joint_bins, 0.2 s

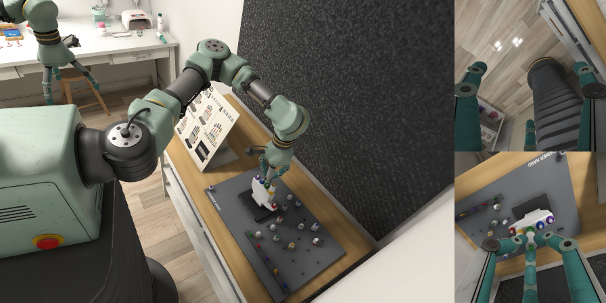R joints 100 34 94 116 59 93 41, 107 -611 201, 0 0 -100, 78 -62 0, 10, tips 0 -13 144, 13 7 144, -11 7 144. L joints 110 10 -96 88 -104 107 -48, 482 -13 337, 0 0 -100, 0 -100 0, 142, tips 0 82 147, 71 -41 147, -71 -41 147. Torso joints 406. Base. Camera -326 -276 820, 65 -26 -71, -27 -96 11

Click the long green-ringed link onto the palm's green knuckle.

129 131 130 127 129 128 126 49 128 128 128 128 128 128 128 128 128 128 128 128 128 128 128 128 255 128 128 128 128 128 128 128 128 128 128 128 128 128
